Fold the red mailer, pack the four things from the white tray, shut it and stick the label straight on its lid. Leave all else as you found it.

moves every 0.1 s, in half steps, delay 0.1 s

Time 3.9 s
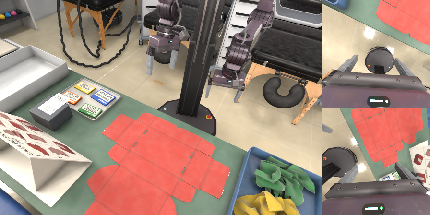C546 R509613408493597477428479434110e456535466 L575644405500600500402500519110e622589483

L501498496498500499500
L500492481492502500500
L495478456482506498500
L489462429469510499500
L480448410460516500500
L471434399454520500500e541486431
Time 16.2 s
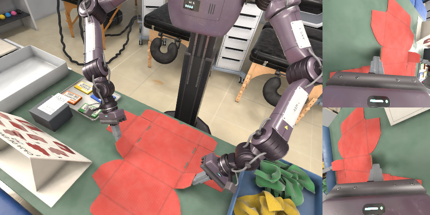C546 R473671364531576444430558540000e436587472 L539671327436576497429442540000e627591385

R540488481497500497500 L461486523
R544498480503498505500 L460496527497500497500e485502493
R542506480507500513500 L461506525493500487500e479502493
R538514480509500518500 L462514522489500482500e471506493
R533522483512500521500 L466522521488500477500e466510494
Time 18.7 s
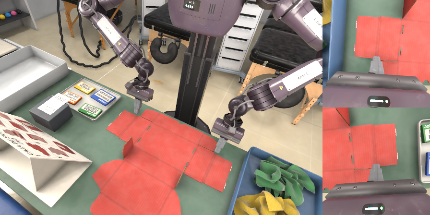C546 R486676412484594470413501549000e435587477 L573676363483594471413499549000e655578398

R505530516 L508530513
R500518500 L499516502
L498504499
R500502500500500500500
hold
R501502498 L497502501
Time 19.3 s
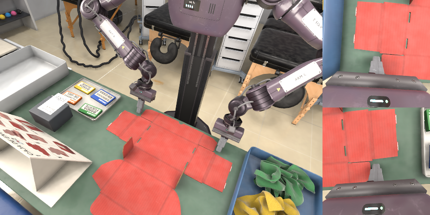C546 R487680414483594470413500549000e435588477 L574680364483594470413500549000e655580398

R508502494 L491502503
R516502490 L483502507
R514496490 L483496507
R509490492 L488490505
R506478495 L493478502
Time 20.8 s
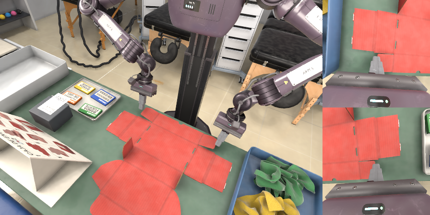C546 R489673413496593464414516549000e432583487 L572673365470593478414484549000e659574400

R501528496484500476500 L497530501510500522500
R511516493489500482500 L489516507509500519500
R518502491492498487500 L484502512508500515500
R519488491489500482500 L481486513509500518500
R524472491485500474500 L478472516513502525500
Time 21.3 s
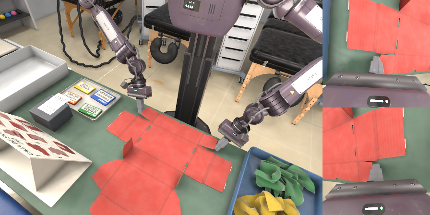C546 R490679411511589455418533547000e431581491 L571679365455588486418466546000e660575402

R531464487484500470500 L471466520516502528500e505484497
R537466482484500470500 L466470523516500528500
R533472481486500477500 L465472518514500523500
R533478483490500484500 L466478521510500516500
R537486482495500494500 L464486522503500505500
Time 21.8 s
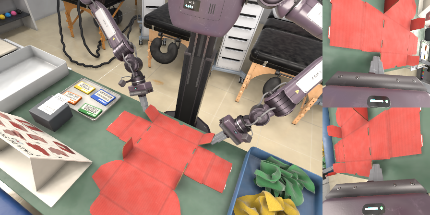C546 R498670407531576443430559540000e431579495 L563670370435576498430441540000e661572402

R542496480501500503500e509526465 L461496525497500497500
R542506480507500511500 L458506527493500489500
R538512478509500518500 L461514523491500482500
R535520482512500521500 L466520521490500480500
R530526484514500523500 L469526518488500477500
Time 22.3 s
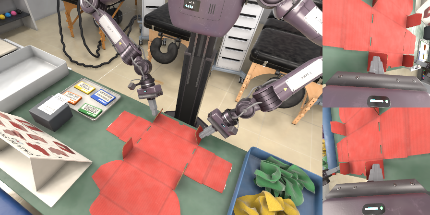C546 R509671401525581447426552543000e435589483 L553671376441581494425449542000e656580400

R524532489513500525500 L476530516485500474500
R519532491513498527500 L479530514485500474500
R512520495509498518500 L486520510491500482500
R504504499505500506500 L496506505496500492500
R494486505499500497500 L506488500501500503500
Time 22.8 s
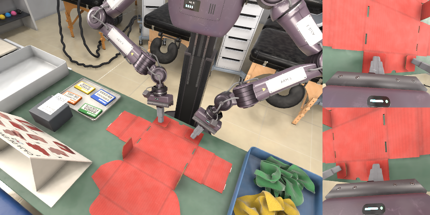C546 R513678398508589456417531547000e443597472 L548677379458589484417470547000e648588398

R482464511496500492500e474474521 L517466493504502508500
R464456520e465462531 L535456482
R454460527499500497514e465458537 L546458475501500503500
R437474522503492505511e468456530 L541472456499500496500
R422488509507480513535 L530486432495500490500
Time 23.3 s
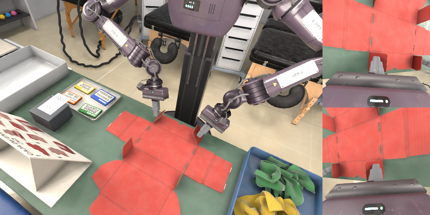C546 R507670402511588455418534546000e436589479 L554670375455588486418466547000e655579399

R428498490509466518500 L497496422492500485500
R443502476513454519540 L460498427491500482514
R455502469513448519540 L433502452488500479512
R460500468512446521540 L420506481485500474540e395550453
R463500470512446521540 L415510505485500474540
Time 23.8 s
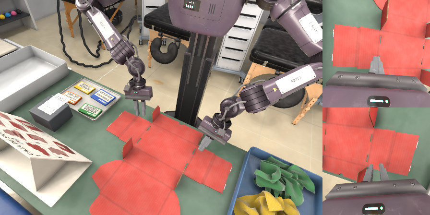C546 R489668398511594467403517517025e432582476 L550668357468592479415482549000e643585391

R466500468513446519540 L414512515486498479540
R470502461512446516539e515486431 L418520527492498487540
R475502454512446514531 L423526537497500495540
R479504447512444514500 L451520529499500497540
R484506443511444512508 L485508514500500500540
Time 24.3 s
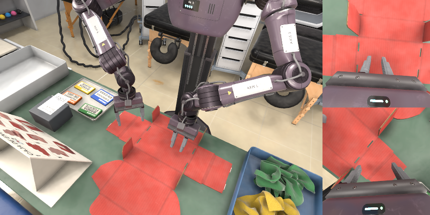C546 R479669386508599485408501461099e437578455 L525674363483594471413500549044e613598386

R488508439512444510500 L501500503499500502540
R489508440512444510505 L504498501499500502540
R491506443510450509500 L502498501500500500529
R488506450508456509500
R490504465506468506500
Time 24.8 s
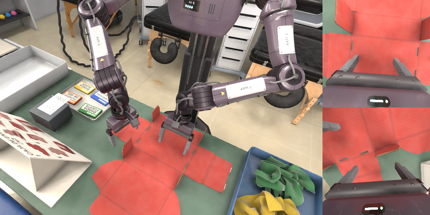C546 R475672370503600499439501421110e452575434 L525675363483594470413500549109e613598386

R494500479503480503500 L501498503
R498498493501490503500
hold
R499498502
hold
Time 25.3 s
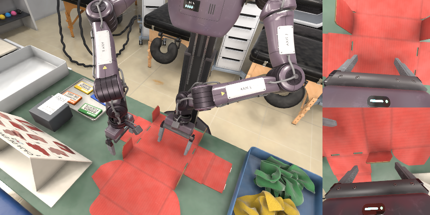C546 R474673365501600502450502413110e456574430 L525675363483594470413500549109e613598386

hold
hold
hold
R501498504 L500498500
hold
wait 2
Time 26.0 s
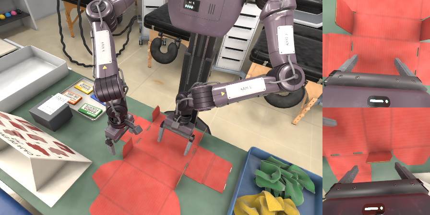C546 R474673365501600502450502413110e456574430 L524675363483594470413500549109e613598386

R514498494 L500512500
R528498486 L499524497
R533498483 L499526496
R529498486 L499524496500502500500
R523498501 L501516498
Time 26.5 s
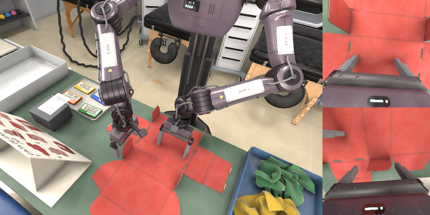C546 R480672362501600502450502413110e462574426 L524679362483594470413500550109e612598386

R514498515
R510486520
R510470522
R514466528503500499500
R518468535e479486508
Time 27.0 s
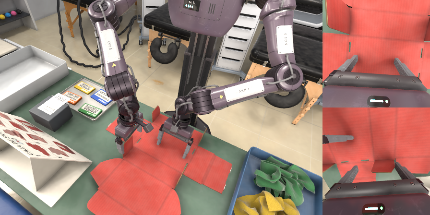C546 R483667366500600501450501413110e456573429 L524679362483594471413500550109e612598386

R521474540505498497500e481486509
R522480543508498496500e486488506
R524484543513500492500e495484496
R525484546520500490500e504478489
R524490550523498488500e506480487
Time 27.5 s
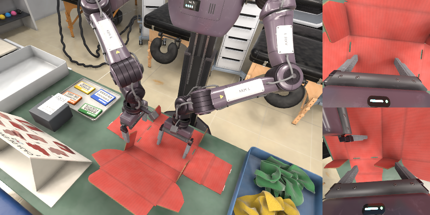C546 R489660374504600507450508414110e452567430 L524679362483594471414500550109e612598386

R526496552520498490500e502484492
R528502557518500489500e499492496
R528508557518500491500e497492501
R520518544e504498495
R511522524e505502497 L506512502500498500460
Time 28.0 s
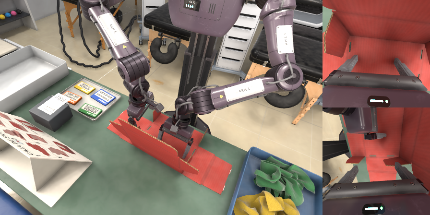C546 R495659386510598517452520415109e451563430 L524679362483594470414500550109e612598386

R504518514e505504497 L528492519497498501460
L552470535495498503460e564486503
L569460515495498509500e585468502
L581474488497500510460
L585486476496500511460
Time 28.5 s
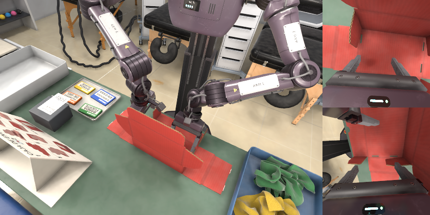C546 R496659387510598517451520415109e450563430 L538673364478592467413497549077e630592387

L581494483495500515460
L564504516490500518466
L546510552485498521500
L536510566483498520500
L533510561484498516500
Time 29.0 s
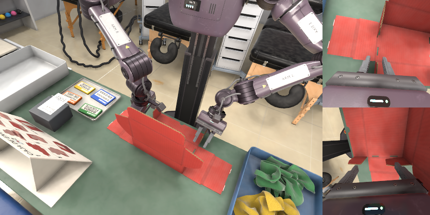C546 R496659387510598518451520415109e450563430 L554674369465585459414488549035e650583395

L524508545489498513500
L514504528493498510500
L507502513
hold
L497500501
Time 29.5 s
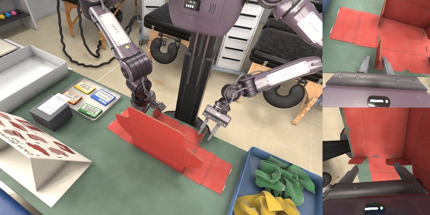C546 R496659387510598518451520415109e450563430 L559675378458578453414484549035e656581401

hold
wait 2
L497500501e496498492
L496500501
hold
hold
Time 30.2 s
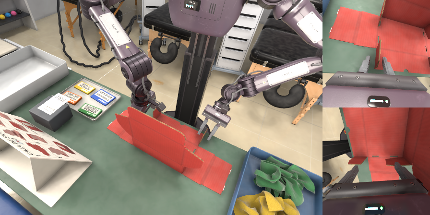C546 R496659387510598518451520415109e450563430 L559675378458578453414484549035e655581400

hold
L501500498498502499475
L504500495500506500465
hold
hold
hold
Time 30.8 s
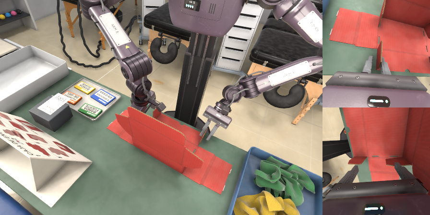C546 R496659387510598518451520415109e450563430 L560675377457578454416484552007e656580400

hold
hold
L500500500501500498500
L498496499513500492500
L495490496526500483500
L494488494531500480500
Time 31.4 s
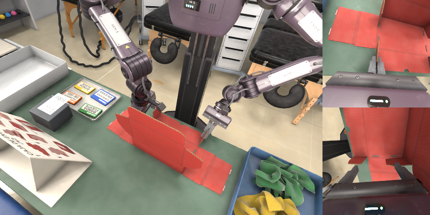C546 R496659387510598517451520415109e450563430 L559675377459581457415484551002e656579399

L494490494532502479500e465496458
L492490493531502476500e445498441
L492490491534502473500e428502436
L491490489539504468500e409510436
L490490486542504465500e392512437
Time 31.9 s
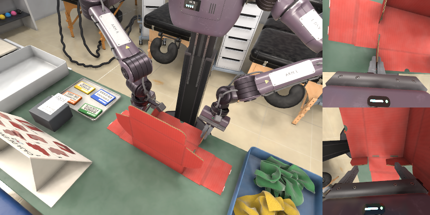C546 R496659387510598518451520415109e451563430 L558671374481597487413489548002e639578384

L487490488543504463500e379500437
R500514506503500499500 L487494488545506464500e368480440
R501518509495502503500e497496501 L488496486545508464500e358466451
R503522509488502505500e492490504 L487498488539506470500e363466468
R503524511485504508500e491498508 L492500491520502483500e419476485
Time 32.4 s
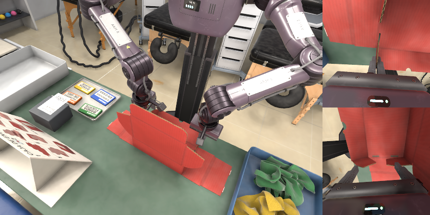C546 R497661388507599513450515415109e449561431 L555669370514595527414499551002e605573370

R503522511487504507500 L496502499504500495517e472490495
R501516509495502503500 L501502503500500500500
hold
hold
L499502502
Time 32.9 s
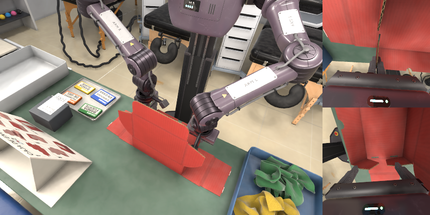C546 R497662389504600505448507415110e448561432 L554668369518593531414499552003e603571369

R496512501
R496512501497500501495 L499488504497500501500
R494512498 L500454508485500508500
R493512496499500502488 L504424508472502514500e574442492
R491512495 L527436475467502519500e589422497
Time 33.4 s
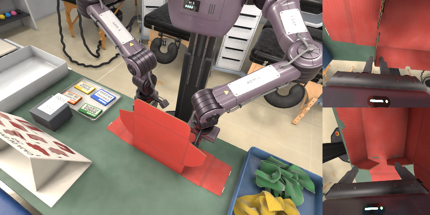C546 R497662389504600506448507415109e448561432 L554662370515596524415500552019e611565368

R491512495499500502488 L547466437464500522495e601442513
R490514493 L554494414466500521500e593476525
R490514491497502503492 L552516409474500517490e575494528
R490516491 L547530410479500514500e555504526
R490516491495500503492 L545536411479500512487e540508521
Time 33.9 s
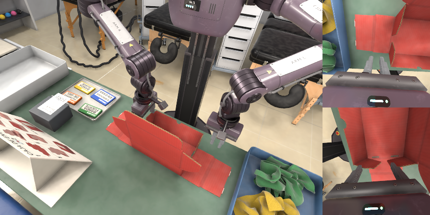C546 R496662387505600508448509415083e449561431 L566658351496600494415500552008e634558374

R488518490492500504500 L545540411480500510500
R490518493492500506493 L541544414482500511500
R490520493490500505500 L533562435485500508500
R491520495490500505494 L521580460490500505500
R492520498 L508568482
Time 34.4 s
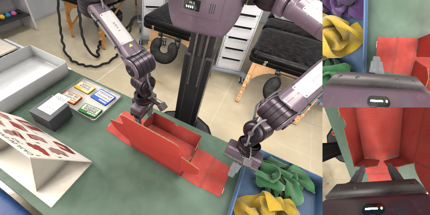C546 R495662385501600502448502415061e448561432 L577672329487597479415500552000e638563377

L499542496
R495518503 L497518501
L499506504
hold
hold
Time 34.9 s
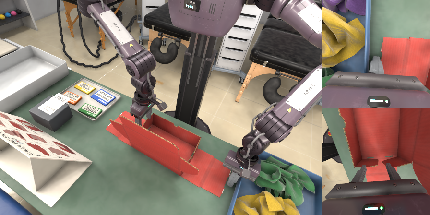C546 R494663384500600500448500415060e448561432 L578680328486597478415500552000e636566377

L485458493e498478493
L468416488e497460489
L440412496
L419432512
L406444519
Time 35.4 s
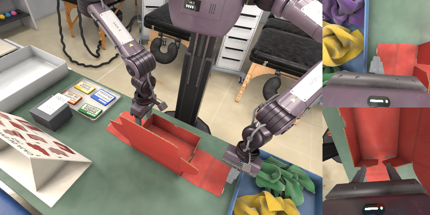C546 R494663384500600500448500415060e448561432 L569665327486596478415500552000e633560374

L404450520
L399460523500502500500e431494474
L400476525e422496475
L409506528
L424530529
